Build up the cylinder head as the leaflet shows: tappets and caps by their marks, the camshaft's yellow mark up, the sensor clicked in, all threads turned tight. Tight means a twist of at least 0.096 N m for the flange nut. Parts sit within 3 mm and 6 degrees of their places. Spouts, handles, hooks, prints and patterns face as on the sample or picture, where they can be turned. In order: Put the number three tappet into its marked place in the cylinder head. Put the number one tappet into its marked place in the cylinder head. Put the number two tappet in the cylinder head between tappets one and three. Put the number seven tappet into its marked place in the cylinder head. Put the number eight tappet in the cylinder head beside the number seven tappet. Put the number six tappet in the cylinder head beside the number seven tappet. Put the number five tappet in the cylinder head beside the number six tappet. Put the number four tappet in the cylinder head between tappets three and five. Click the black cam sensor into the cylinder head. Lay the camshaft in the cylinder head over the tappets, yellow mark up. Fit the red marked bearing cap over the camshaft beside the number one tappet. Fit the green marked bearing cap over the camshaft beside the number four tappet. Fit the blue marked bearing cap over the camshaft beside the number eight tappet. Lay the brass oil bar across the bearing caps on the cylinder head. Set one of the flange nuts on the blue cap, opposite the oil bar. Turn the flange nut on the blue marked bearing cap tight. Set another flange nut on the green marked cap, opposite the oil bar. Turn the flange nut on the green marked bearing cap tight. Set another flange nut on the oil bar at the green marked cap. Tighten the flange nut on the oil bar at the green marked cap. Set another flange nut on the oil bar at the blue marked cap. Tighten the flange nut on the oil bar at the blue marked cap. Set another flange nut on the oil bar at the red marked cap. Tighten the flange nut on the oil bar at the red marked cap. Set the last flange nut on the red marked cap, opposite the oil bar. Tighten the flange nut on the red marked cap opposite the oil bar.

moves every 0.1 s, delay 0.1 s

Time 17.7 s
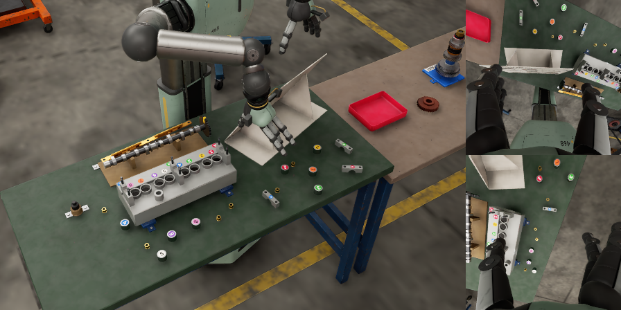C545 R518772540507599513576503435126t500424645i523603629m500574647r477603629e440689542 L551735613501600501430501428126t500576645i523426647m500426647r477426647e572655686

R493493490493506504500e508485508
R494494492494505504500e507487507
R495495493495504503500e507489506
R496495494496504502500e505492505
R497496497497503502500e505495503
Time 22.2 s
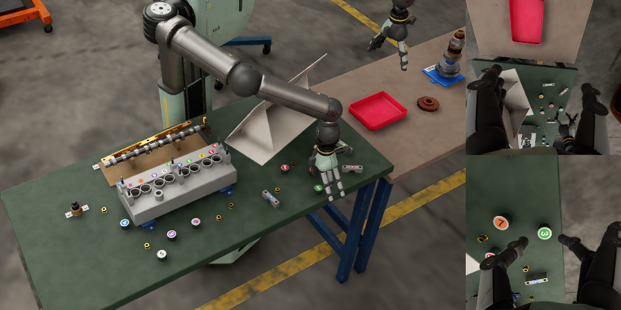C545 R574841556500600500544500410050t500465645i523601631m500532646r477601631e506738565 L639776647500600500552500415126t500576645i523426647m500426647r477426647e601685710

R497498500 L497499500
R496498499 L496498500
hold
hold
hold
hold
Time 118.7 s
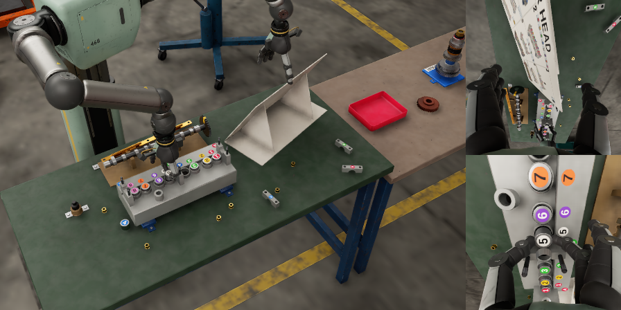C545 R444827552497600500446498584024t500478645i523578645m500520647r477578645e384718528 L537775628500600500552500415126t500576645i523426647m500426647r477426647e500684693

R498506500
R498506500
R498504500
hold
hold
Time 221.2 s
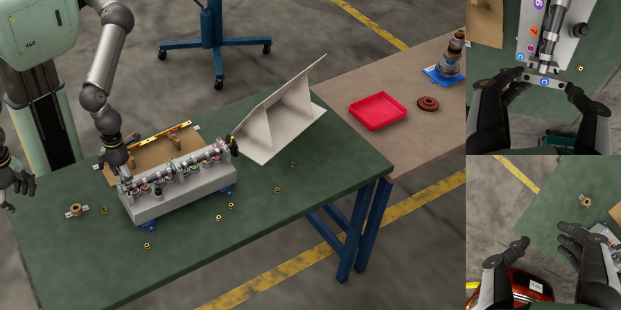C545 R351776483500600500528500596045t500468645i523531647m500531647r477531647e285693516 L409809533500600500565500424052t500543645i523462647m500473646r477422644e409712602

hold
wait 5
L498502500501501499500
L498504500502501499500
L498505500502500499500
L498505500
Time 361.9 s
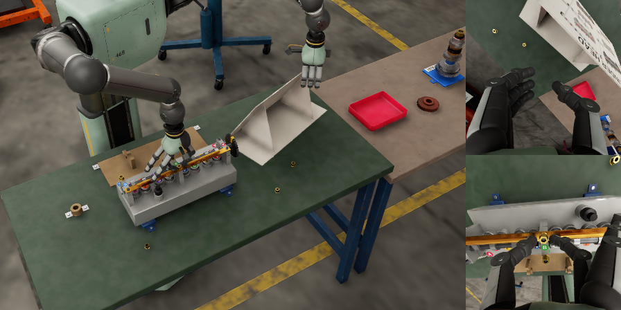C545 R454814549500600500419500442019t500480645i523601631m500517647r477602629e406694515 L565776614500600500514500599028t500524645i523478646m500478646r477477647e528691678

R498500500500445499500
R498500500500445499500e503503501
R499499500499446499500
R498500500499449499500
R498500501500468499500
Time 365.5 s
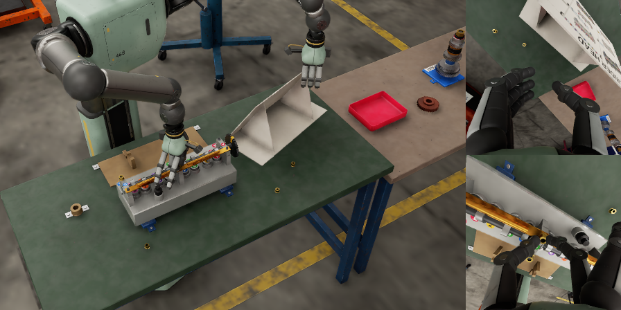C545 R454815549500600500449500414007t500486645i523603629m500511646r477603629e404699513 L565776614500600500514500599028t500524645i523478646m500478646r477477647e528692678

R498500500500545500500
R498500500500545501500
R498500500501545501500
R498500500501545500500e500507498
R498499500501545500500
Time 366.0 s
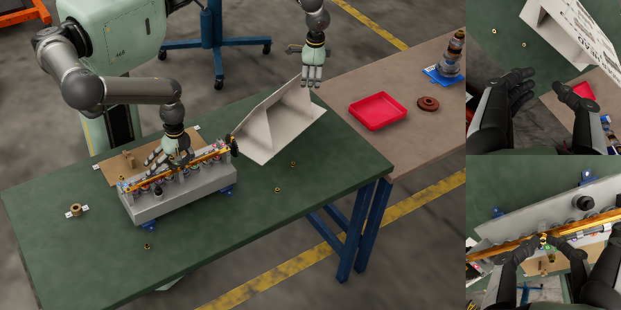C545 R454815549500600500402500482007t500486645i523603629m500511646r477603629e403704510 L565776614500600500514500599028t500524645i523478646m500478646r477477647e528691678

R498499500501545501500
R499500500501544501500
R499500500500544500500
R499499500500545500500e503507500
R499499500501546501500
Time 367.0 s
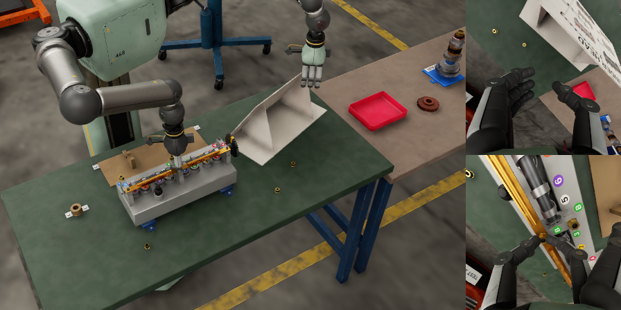C545 R454815549501600500495500600007t500486644i523603629m500511646r477603629e400713507 L565776614500600500514500599028t500524645i523478646m500478646r477477647e528692678

R500499499501541501500
R500499499500538500500e503505501
R500499500500535500500e506496503
R500499500500532500500e507491504
R500499499500528500500
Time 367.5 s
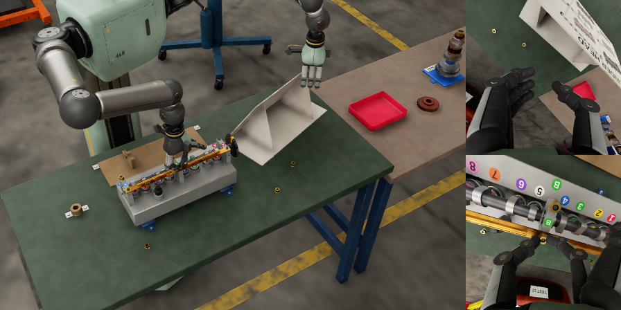C545 R454815549500600500564500576007t500486644i523603629m500511646r477603629e400715507 L565776614500600500514500599028t500524645i523478646m500478646r477477647e528692678

R499499499500523500500
R500500499500520500500
R500500500500516500500
R499500500500509500500
R499500500
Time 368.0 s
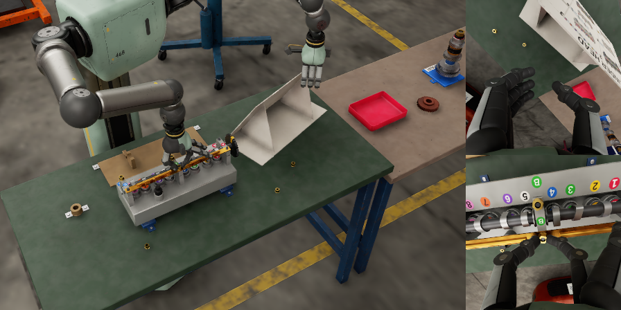C545 R454815549500600500590500544008t500486644i523603629m500512646r477603629e400715507 L565776614500600500514500599028t500524645i523478646m500478646r477477647e528692678

R499500501500501499500
hold
hold
R496501504t500498502m500490495
R498500501500500499500t500485504m500516504e502498501
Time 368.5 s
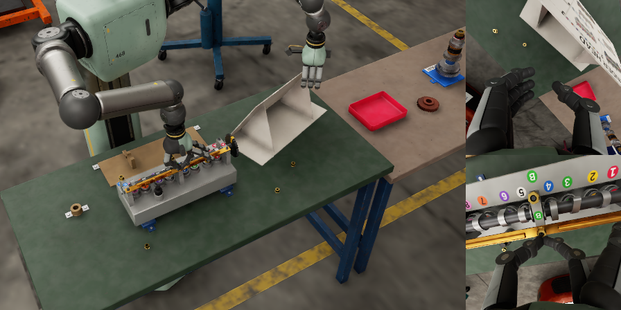C545 R455814547501600499591499541000t500493642i523603629m500505644r477603629e400715507 L565776613500600500514500599028t500524645i523478646m500478646r477477647e528692678

R498498500t500484503m500517503
R498498500m500514503
R498497499t500492501
R499495499t500498500m500501500
R498494500t500501500e504493503
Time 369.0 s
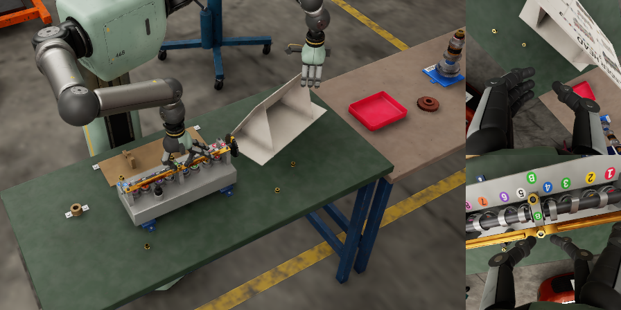C545 R455813548502600499591498541023t500478645i523603629m500519647r477603629e399713507 L565776614500600500514500599028t500524645i523478646m500478646r477477647e528692678

R498494500t500502500m500499500e505491504
Rt500502500
R498499501
hold
hold
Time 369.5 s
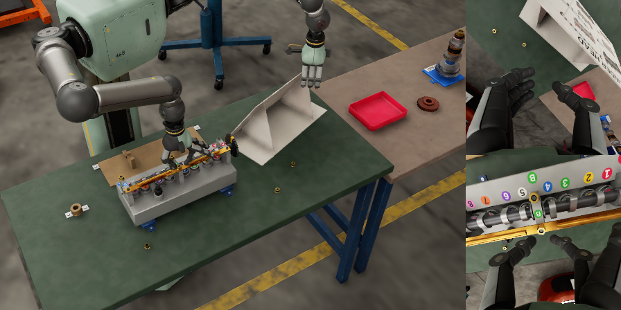C545 R455811548502600499591498541022t500479645i523603629m500519647r477603629e399710507 L565776614500600500514500599028t500524645i523478646m500478646r477477647e528692678

R496500502501499501500
R494499504
R494499504500500501500
hold
R498500501
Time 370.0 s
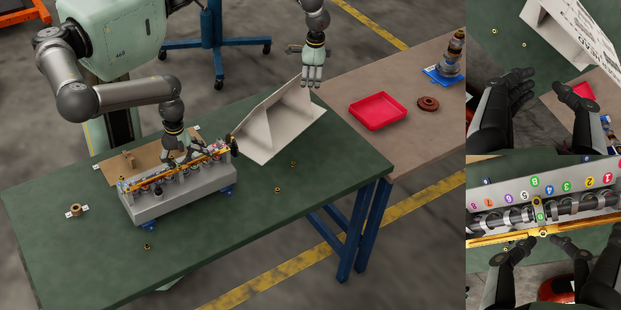C545 R454811549501600500591499541021t500479645i523603629m500518647r477603629e399710507 L565776614500600500514500599028t500524645i523478646m500478646r477477647e528692678

hold
hold
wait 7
R498503501
R498507502
R498508502
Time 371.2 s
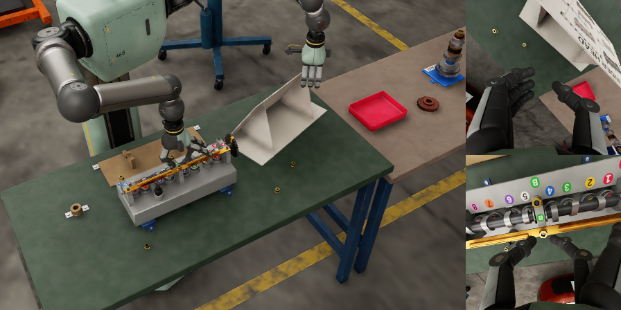C545 R454811549500600500591500541021t500479645i523603629m500518647r477603629e400711507 L565776614500600500514500599028t500524645i523478646m500478646r477477647e528692678

R498507501
R498504500
hold
hold
R498500501500477500500t500501500
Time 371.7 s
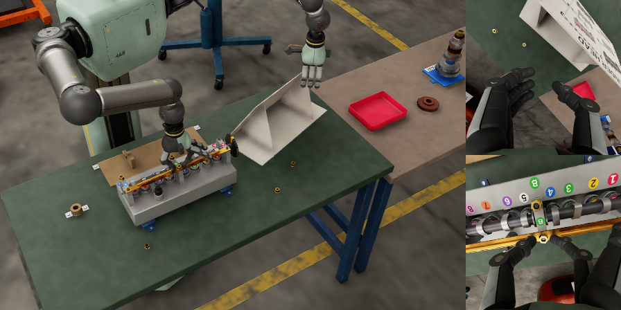C545 R454814549500600500591500541021t500479645i523603629m500518647r477603629e400713507 L565776614500600500514500599028t500524645i523478646m500478646r477477647e528692678

R498500501500455499500e506493504
R499500500500447499500
R498500500499445499500
R498500500499446499500e507489506
R499500500499446499500
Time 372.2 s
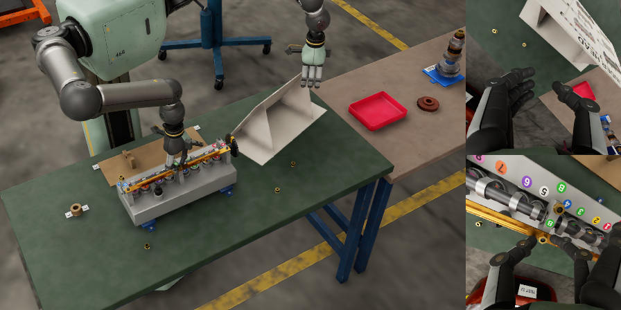C545 R454814550500600500539500592020t500480645i523603629m500518647r477603629e401709508 L565776614500600500514500599028t500524645i523478646m500478646r477477647e528691678

R498500500499446499500
R498500500499445499500
R498500500499445499500e507489506
R498499500499445499500
R498499501499446499500
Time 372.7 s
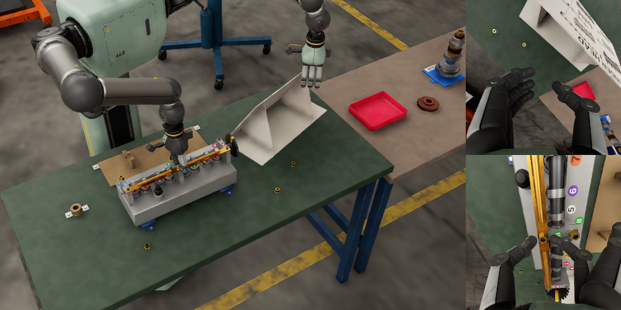C545 R454815549501600500441500581020t500480645i523603629m500518647r477603629e403703510 L565776614500600500514500599028t500524645i523478646m500478646r477477647e528692678

R498500501500449499500
R499500500500469500500e507494506
R499500499500489500500
hold
hold
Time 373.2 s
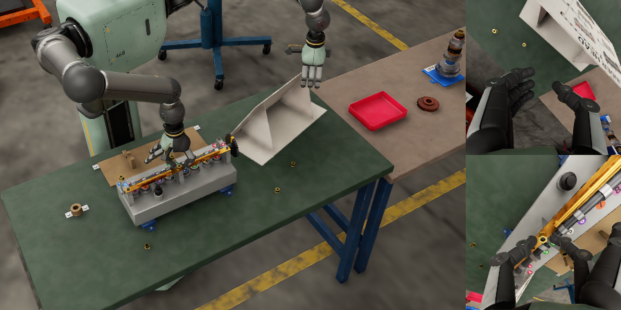C545 R454814549500600500403500525020t500480645i523603629m500518647r477603629e404699512 L565776614500600500514500599028t500524645i523478646m500478646r477477647e528692678

Rt500501500m500498500
R498501500t500504500m500494500
hold
R498500500t500504500m500494499
Rt500504500m500494499
Rt500504499i500499501m500493498r500499501
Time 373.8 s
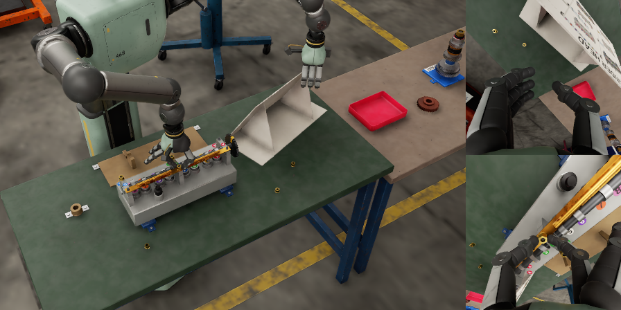C545 R454815549500600500403500525011t500484645i523603629m500513647r477603629e404699512 L565776614500600500514500599028t500524645i523478646m500478646r477477647e528692678

Rt500513494i500495504m500479490r500496504
Rt500522488i500494505m500466479r500494505
Rt500525486i500502498m500463475r500501499
hold
hold
hold
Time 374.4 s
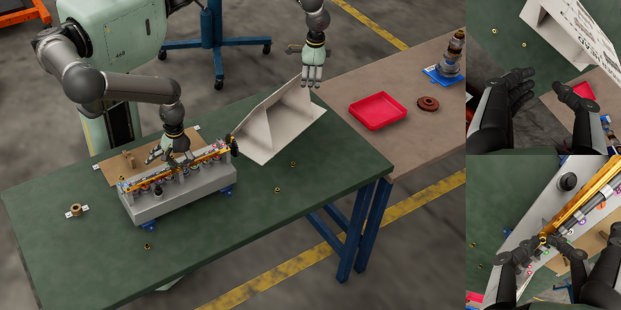C545 R454815549500600501403500525007t500486644i523602629m500511646r477602630e404700512 L565776614500600500514500599028t500524645i523478646m500478646r477477647e528692678

hold
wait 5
R498499500500508500500
R498499500500517500500
R498500500500524500500
R498500500500527500500
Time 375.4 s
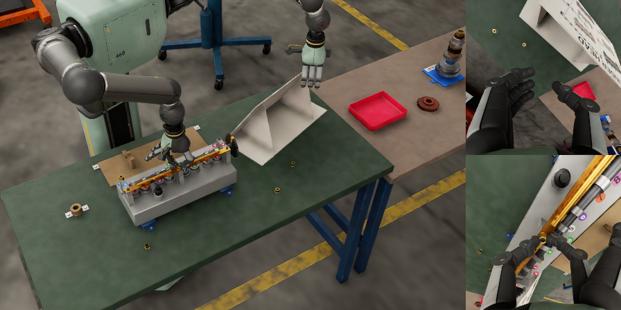C545 R454815549500600500409500541007t500486644i523604628m500511646r477603629e404700512 L565776614500600500514500599028t500524645i523478646m500478646r477477647e528692678

R498500500500527500500
R498500500500525500500
R498501500501523500500e504504501
R496502497500520501500
R495504495500516501500
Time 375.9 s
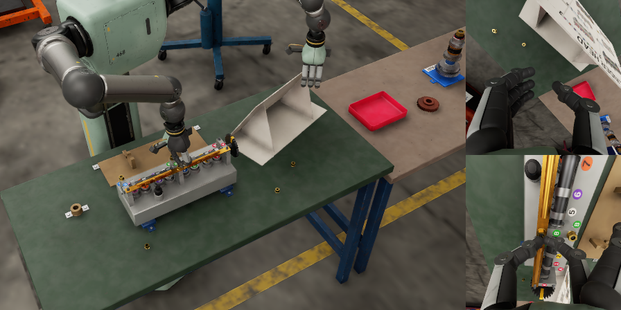C545 R455814551501600501436500577000t500491641i523604628m500506644r477603629e403703511 L565776614500600499514501599028t500524645i523478646m500478646r477477647e528692678

R494504495500513501500
hold
R493504495499503501500
hold
hold
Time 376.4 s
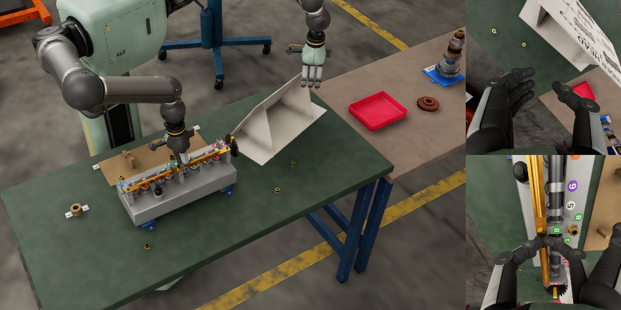C545 R455814551502600501449500586000t500491641i523604628m500506644r477603629e403704510 L565776614500600500514500599028t500524645i523478646m500478646r477477647e528691678

R495502498500500501500t500514493m500475485
R498500500500499500500t500505498m500491496
R498498500t500499500m500501500
R498497500
R498495500t500498500m500501500
R498494501m500501500
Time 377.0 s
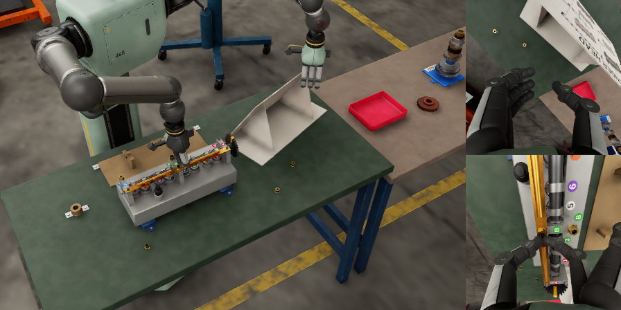C545 R455813551502600501449500586000t500490641i523604628m500507644r477603629e403704510 L565776613500600500514500599028t500524645i523478646m500478646r477477647e528691677

R499494501t500495501m500506501
R499494500t500492502i500499501m500509501
Rt500492503m500509502
R498499500m500507502
Rt500496502
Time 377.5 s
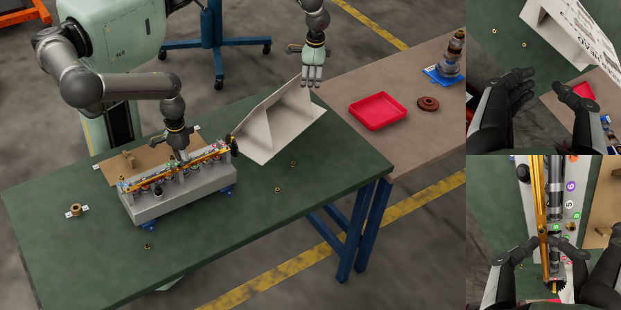C545 R456811551502600501449500586012t500484643i523603628m500514645r477603629e402702510 L565776614500600500514500599028t500524645i523478646m500478646r477477647e528691678

hold
hold
R495500498
R493500495499500501500
R494500495
R496500498500500501500
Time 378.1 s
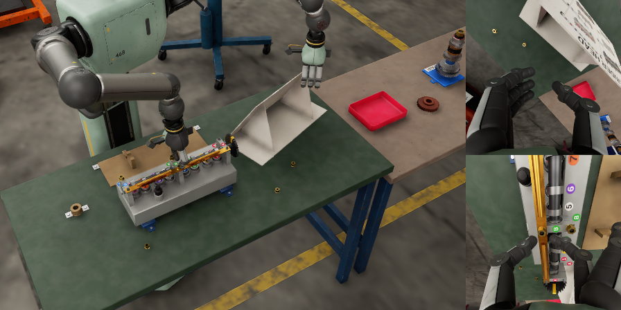C545 R454811550501600500449500586019t500481645i523603629m500518647r477603629e401702510 L565776614500600500514500599028t500524645i523478646m500478646r477477647e528691678

hold
hold
hold
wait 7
R499503500
R499507500
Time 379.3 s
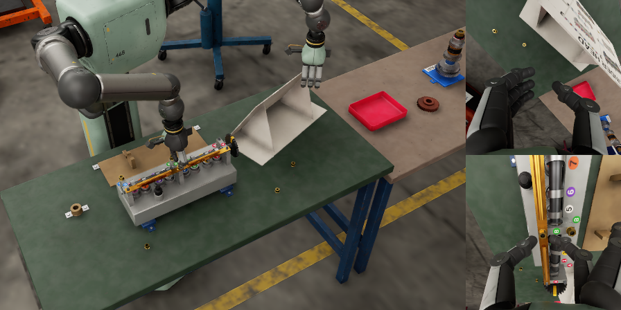C545 R454811549500600500449500586020t500481645i523603629m500518647r477603629e401702510 L565776614500600500514500599028t500524645i523478646m500478646r477477647e528691678

R499508499
R499507499
R498505500
hold
hold
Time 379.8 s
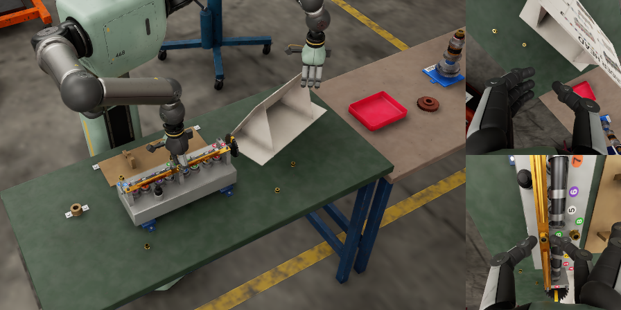C545 R454814549500600500449500586020t500481645i523603629m500518647r477603629e402704510 L565776614500600500514500599028t500524645i523478646m500478646r477477647e528691678

hold
R499499500500480499500
R499500500499460499500e507492506
R498500500499453499500
R498499500499456499500
R498499500500472500500
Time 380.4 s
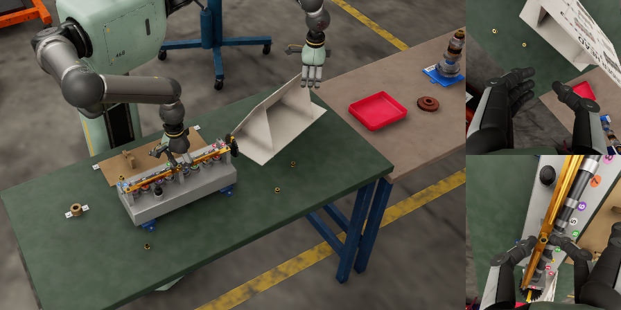C545 R454814549501600500415500553020t500481645i523603629m500518647r477603629e403701511 L565776614500600500514500599028t500524645i523478646m500478646r477477647e528692678

hold
hold
hold
R498501501t500503500m500496500
Rt500505500m500495500
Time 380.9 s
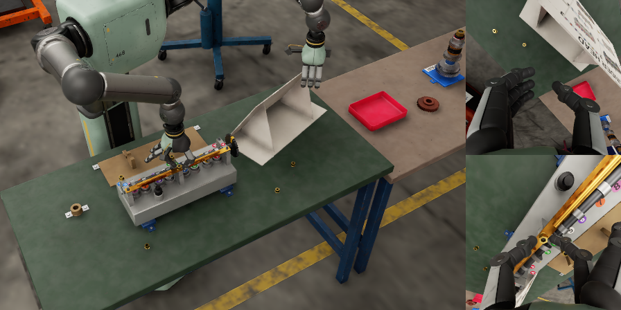C545 R454814549500600500405500530019t500481645i523603629m500518647r477603629e404700512 L565776614500600500514500599028t500524645i523478646m500478646r477477647e528692678

Rm500495500
R498500500t500505500m500495500
Rt500499500m500495500
Rt500505498i500499501m500492497r500499501
Rt500515493i500496504m500477488r500495505
Rt500525487i500494505m500466478r500494505
Rt500526486i500502498m500464476r500502498
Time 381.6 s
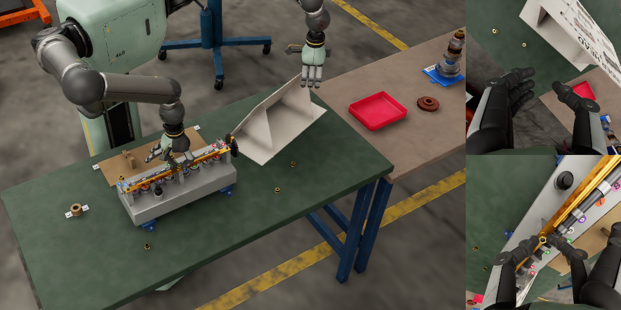C545 R454815549500600500405500531009t500485645i523602630m500511647r477602630e404701512 L565776614500600500514500599028t500524645i523478646m500478646r477477647e528692678

Rr500504496
hold
Rm500464476
hold
hold
hold
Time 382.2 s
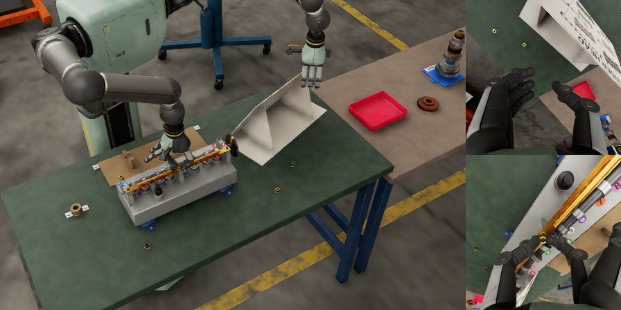C545 R454815549500600500405500531007t500486644i523604628m500511646r477603628e404701512 L565776614500600500514500599028t500524645i523478646m500478646r477477647e528692678

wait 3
R498500500500507500500
R498500500500515500500e505503502
R498500500500516500500
R498500500500513500500
hold
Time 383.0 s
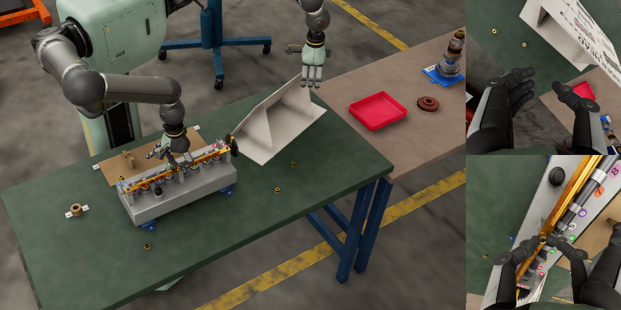C545 R454815549500600500412500548007t500486644i523604628m500511646r477603628e404701511 L565776614500600500514500599028t500524645i523478646m500478646r477477647e528691678

R498500500500503500500
hold
hold
R498500500500495500500t500519491m500471484
R498500500500491500500t500507498m500489496
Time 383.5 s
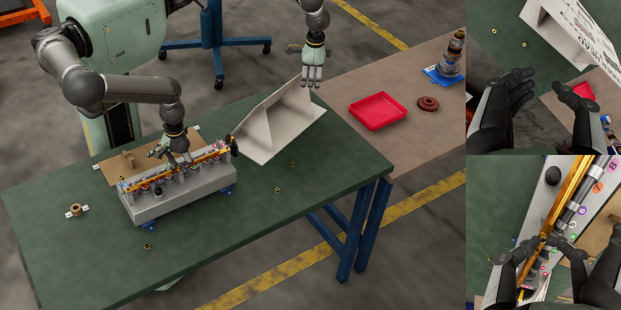C545 R454815549500600500414500550007t500486644i523604628m500511646r477603628e403701511 L565776614500600500514500599028t500524645i523478646m500478646r477477647e528692678

R498500500500491500500t500499500m500500501
R498499500500493500500m500501500
R498498500t500499499
R498496500m500500499
R498490500t500498499m500502499
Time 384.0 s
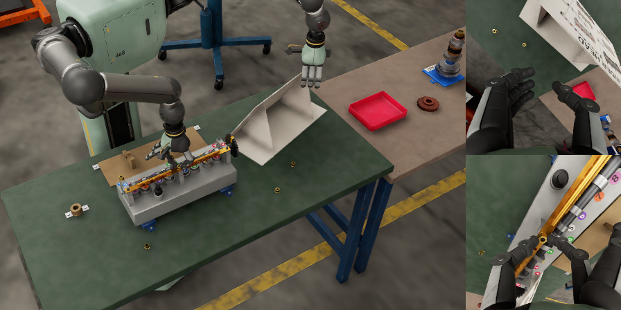C545 R454814549500600500408500539012t500484644i523604628m500513647r477603628e404701512 L565776614500600500514500599028t500524645i523478646m500478646r477477647e528692678

R498487500500500499500t500497500m500503499
R498491500m500505500
Rt500498501i500499501r500499501
R499499501t500498501
hold
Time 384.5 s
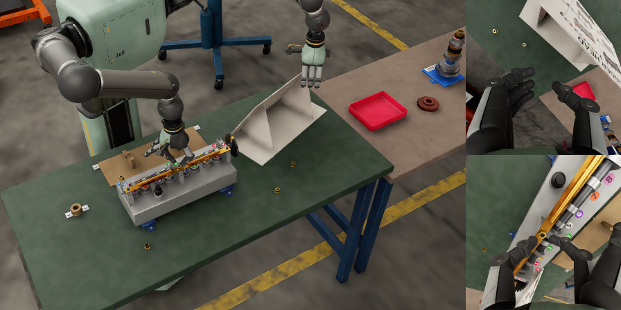C545 R454810549501600500408501539018t500481644i523603628m500517646r477603628e402698511 L565776614500600500514500599028t500524645i523478646m500478646r477477647e528692678

hold
R498500500
R497496498t500497500m500503500
R496488495e497491502
R492484487500498500500
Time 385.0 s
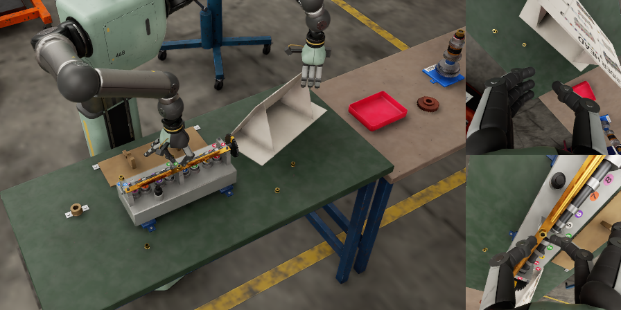C545 R453809549501600500408501539022t500479645i523603629m500519646r477603629e401698511 L565776614500600500514500599028t500524645i523478646m500478646r477477647e528692678

R486486475500495500500
R480494462500489501500
R476504451499481501500
R474515446499475501500e470516485
R474524446499470501500e471529483
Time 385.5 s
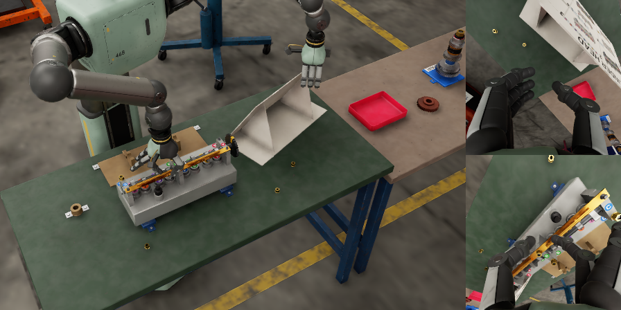C545 R444806530499600500402499518025t500478645i523603629m500521646r477603629e387694507 L565776614500600500514500599028t500524645i523478646m500478646r477477647e528692678

R475532450498468501500e477537485
R477538454498468501500e485539489
R479542460499472502500e491537492
R481544465499476502500e494536494
R485543472499483501500e497536496
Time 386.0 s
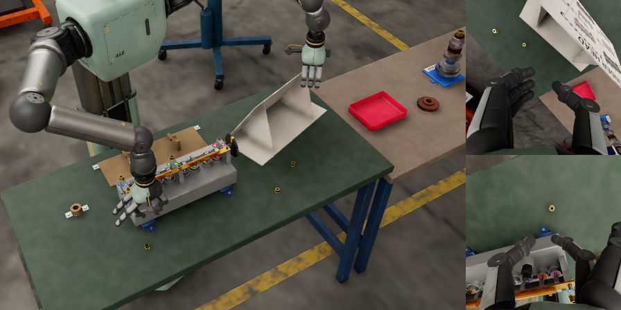C545 R432826505496600499407496464025t500478645i523603629m500521646r477603629e372712500 L565776614500600500514500599028t500524645i523478646m500478646r477477647e528692678

R489541479499491500500e501536498
R493535488e505528500 Le501501493
R496525495
R498516499
R499509500
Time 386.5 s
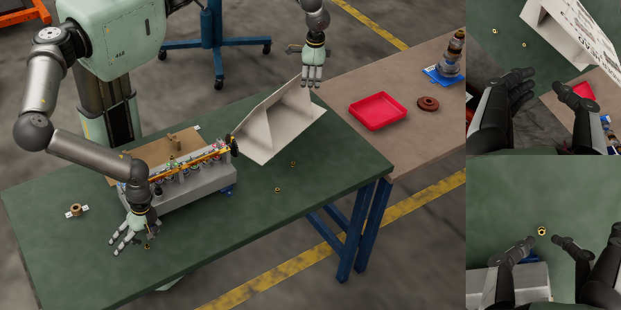C545 R428844497495600498412495453025t500478645i523603629m500521646r477603629e370727499 L565776614500600500514500599028t500524645i523478646m500478646r477477647e528692678

R499503500
hold
hold
hold
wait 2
R498507502
